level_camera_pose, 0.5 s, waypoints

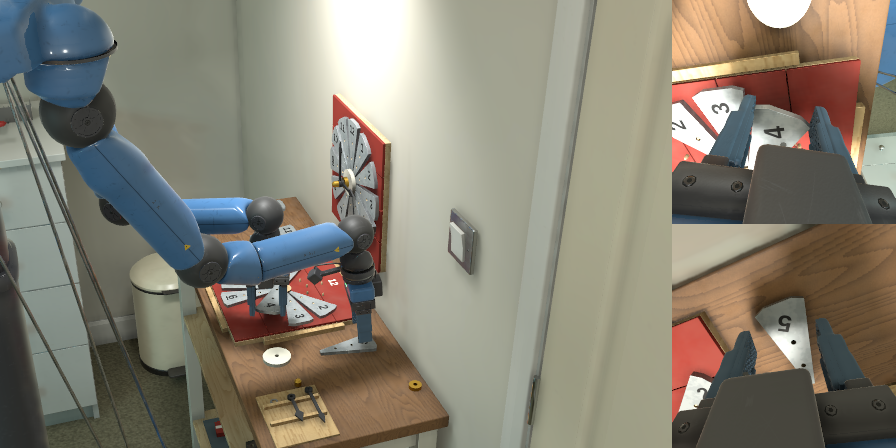R 65 1059 1517, 9 100 1, 15 0 -99, 59. L -134 1045 1562, 0 100 0, -100 0 -2, 53. Base. Camera 1106, 0 47 88, 100 -1 0
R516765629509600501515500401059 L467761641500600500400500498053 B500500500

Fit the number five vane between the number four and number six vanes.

R516765629509600501516500401059 L467766641500600500400500498044
